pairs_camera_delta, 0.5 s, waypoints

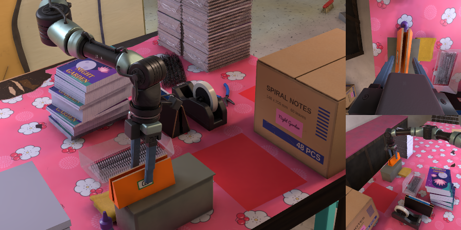R -70 125 1226, -8 88 47, -54 -43 72, 50. Camera 940, -4 -84 -54

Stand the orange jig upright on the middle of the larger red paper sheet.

position x=+0 y=+8 z=+5 rotation rx=+0.0 ry=-0.3 rz=-0.2 grip=-9
